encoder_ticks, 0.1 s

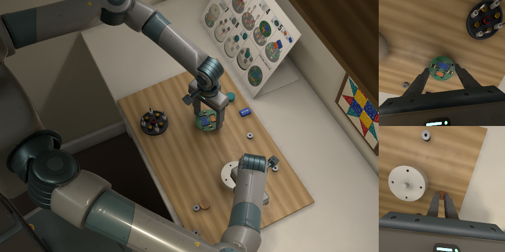R joints 70 67 -93 106 -104 72 49, 516 -438 28, -1 0 -100, -12 -99 0, 15. L joints 85 -5 -113 68 94 -68 -95, 619 -122 37, 0 0 -100, -21 98 0, 84. Torso joints 775. Base. Camera 34 -846 1534, 30 42 -86, 79 -61 -2
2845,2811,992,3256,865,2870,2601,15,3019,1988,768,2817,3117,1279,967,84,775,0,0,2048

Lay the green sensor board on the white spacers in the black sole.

2844,2811,991,3255,865,2870,2601,8,3059,2016,787,2890,3124,1256,968,82,775,0,0,2048
